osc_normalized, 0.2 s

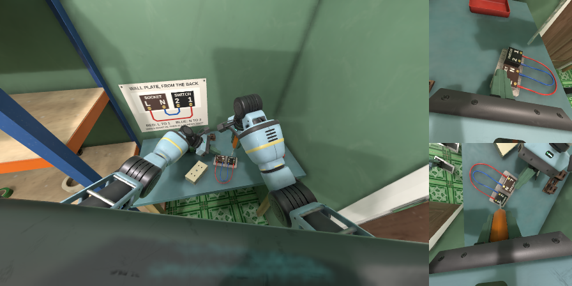R 519 -44 984, 13 7 -99, 76 63 15, 23. L 571 36 844, 4 -80 -60, -100 -4 0, 0. Base. Head 6 47. Camera 85 8 1444, 68 7 -73, 10 -100 0

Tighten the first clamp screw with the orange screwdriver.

[0.013, -0.007, -0.116, -0.069, 0.095, -0.089, 1.00, 0.000, -0.002, -0.009, 0.009, 0.004, -0.001, 1.00, 0.000, 0.000, 0.000, 0.000, 0.000]
